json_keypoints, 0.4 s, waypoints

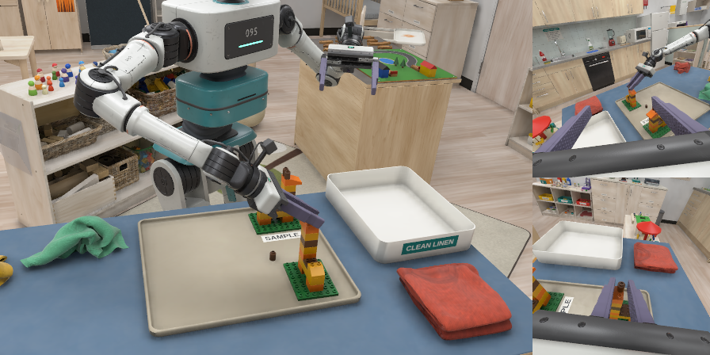R 575 -256 165, 49 66 -57, 80 -60 0, 26. L 417 96 349, 49 -80 -34, -85 -52 -1, 128. Base. Camera 1082 -1072 783, -55 69 -48, 77 64 4
{"right": {"points": [517.0, -335.5, 234.2, 557.0, -242.6, 165.5, 593.8, -269.9, 165.3]}, "left": {"points": [358.1, 192.6, 390.2, 353.9, 58.0, 348.6, 480.3, 134.9, 350.0]}, "base": [0.0, 0.0, 0.000]}

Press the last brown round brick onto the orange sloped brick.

{"right": {"points": [503.4, -344.2, 264.8, 532.4, -246.5, 196.2, 577.4, -274.3, 196.0]}, "left": {"points": [358.1, 192.6, 390.2, 353.9, 58.0, 348.5, 480.3, 134.9, 350.0]}}
